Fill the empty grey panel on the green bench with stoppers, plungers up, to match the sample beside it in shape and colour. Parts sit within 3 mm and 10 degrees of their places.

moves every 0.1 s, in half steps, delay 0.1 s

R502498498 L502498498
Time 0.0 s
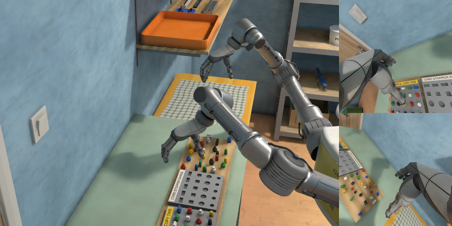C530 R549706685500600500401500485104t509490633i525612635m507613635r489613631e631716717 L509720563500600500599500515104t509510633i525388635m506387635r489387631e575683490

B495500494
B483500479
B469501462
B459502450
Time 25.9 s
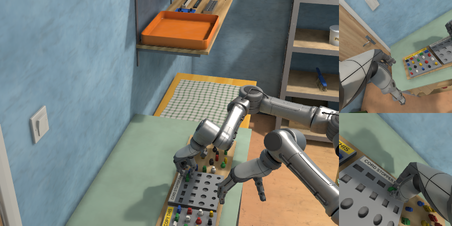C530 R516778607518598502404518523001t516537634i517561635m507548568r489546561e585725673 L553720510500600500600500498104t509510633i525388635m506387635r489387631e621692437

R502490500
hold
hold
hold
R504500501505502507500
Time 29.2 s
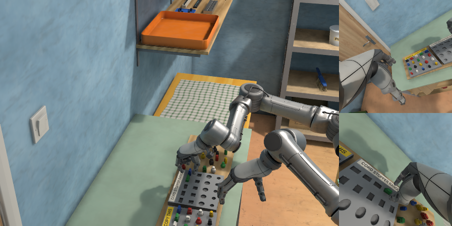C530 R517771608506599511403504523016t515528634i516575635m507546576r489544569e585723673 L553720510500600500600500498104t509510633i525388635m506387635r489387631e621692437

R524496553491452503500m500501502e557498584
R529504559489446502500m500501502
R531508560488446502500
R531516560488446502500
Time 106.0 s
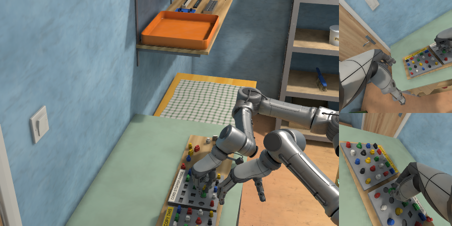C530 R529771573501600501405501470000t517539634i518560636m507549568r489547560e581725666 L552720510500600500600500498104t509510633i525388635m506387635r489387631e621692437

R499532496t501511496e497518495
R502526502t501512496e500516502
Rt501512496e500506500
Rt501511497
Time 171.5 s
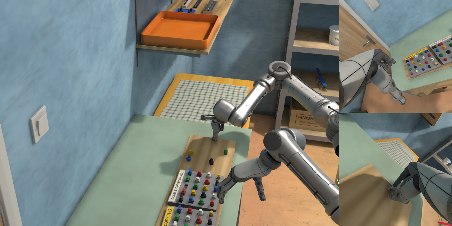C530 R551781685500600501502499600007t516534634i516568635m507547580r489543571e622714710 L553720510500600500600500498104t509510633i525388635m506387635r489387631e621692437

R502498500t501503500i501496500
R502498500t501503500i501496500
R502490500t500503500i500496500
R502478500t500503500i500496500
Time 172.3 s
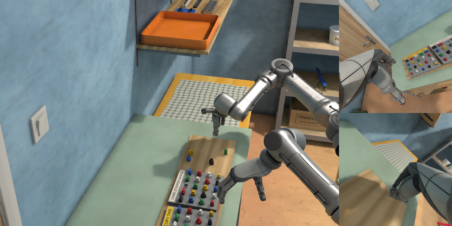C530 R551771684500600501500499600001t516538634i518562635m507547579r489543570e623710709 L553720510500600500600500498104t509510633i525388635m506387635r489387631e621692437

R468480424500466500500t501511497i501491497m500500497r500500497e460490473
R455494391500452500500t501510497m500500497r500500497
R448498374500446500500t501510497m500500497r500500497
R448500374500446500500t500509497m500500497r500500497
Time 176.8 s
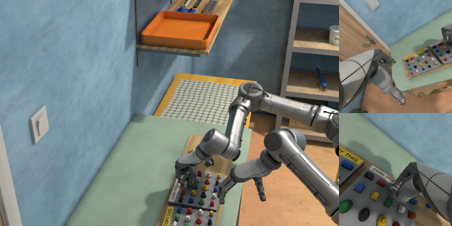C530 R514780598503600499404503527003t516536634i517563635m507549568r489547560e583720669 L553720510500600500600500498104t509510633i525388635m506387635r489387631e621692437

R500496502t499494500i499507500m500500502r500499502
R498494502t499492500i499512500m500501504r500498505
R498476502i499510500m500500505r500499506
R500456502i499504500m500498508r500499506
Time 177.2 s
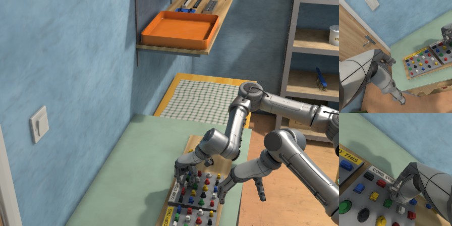C530 R513779598503600499404503527014t515530634i517572635m507549571r489545563e583719669 L553720510500600500600500498104t509510633i525388635m506387635r489387631e621692437

R517444505r500499505
R539444506m500500504r500498504e515464517
R573444512502498500500m500500502r500499503e527460535
R606442519502498502500m500500502r500499502e539456549
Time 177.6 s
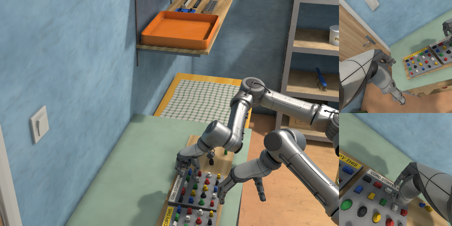C530 R518768599502600499404502527016t515528634i516574635m507547577r489544570e587712673 L553720510500600500600500498104t509510633i525388635m506387635r489387631e621692437

R626444523e546456554
R632452524502498500500m500500502e546460550
R632458524502496498500e547464546
R630462523e548464542
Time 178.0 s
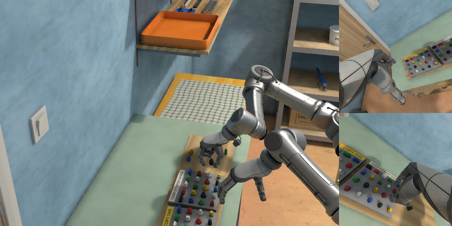C530 R544757603499600500403499526016t515528634i516574635m507547580r489543571e597703685 L553720510500600500600500498104t509510633i525388635m506387635r489387631e621692437

R606470519502498498500e540468531
R571482514
R536492506
hold
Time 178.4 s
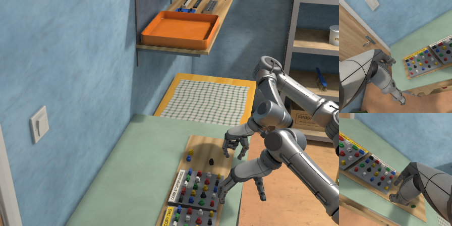C530 R562752607498600500403498524016t515528634i516574635m507547580r489543571e604698689 L553720510500600500600500498104t509510633i525388635m506387635r489387631e621692437

hold
R504498501
hold
hold
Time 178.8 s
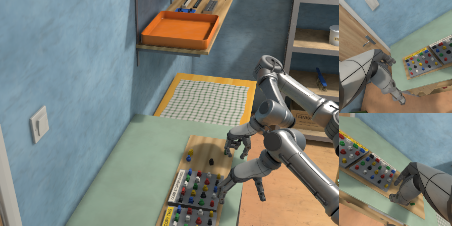C530 R563752607500600500403500524016t515528634i516574635m507547580r489543571e604698689 L553720510500600500600500498104t509510633i525388635m506387635r489387631e621692437

hold
hold
hold
hold
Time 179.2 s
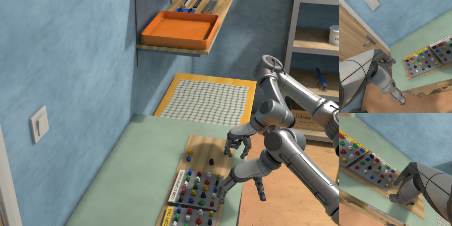C530 R563752607500600501403500524016t515528634i516574635m507547580r489543571e604698689 L553720510500600500600500498104t509510633i525388635m506387635r489387631e621692437

hold
hold
hold
hold
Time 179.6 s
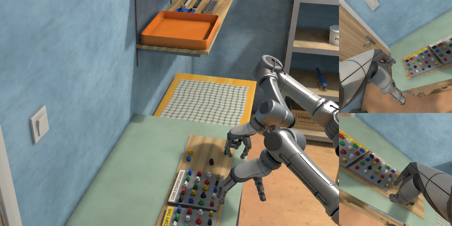C530 R563752607500600501403500524016t515528634i516574635m507547580r489543571e604698689 L553720510500600500600500498104t509510633i525388635m506387635r489387631e621692437

done
